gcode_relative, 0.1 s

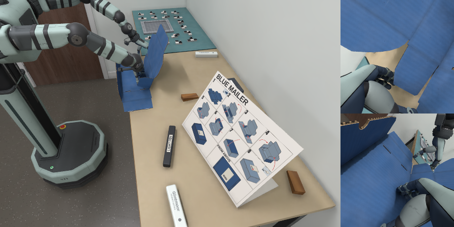R 583 -16 795, 3 -2 -100, 17 99 -2, 81, tips 13 -8 104, 17 86 105, 4 86 105, -10 87 102. L 636 217 812, 0 0 -100, -99 16 0, 60, tips 13 -3 104, 18 -75 105, 3 -76 105, -11 -76 102. Base. Camera 598 -1027 1511, 12 69 -71, 99 -16 1

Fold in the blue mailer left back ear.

T2 G91 G1 X-3.5 Y-0.3 Z0.0 A0.0 B0.0 C0.0 S59.9
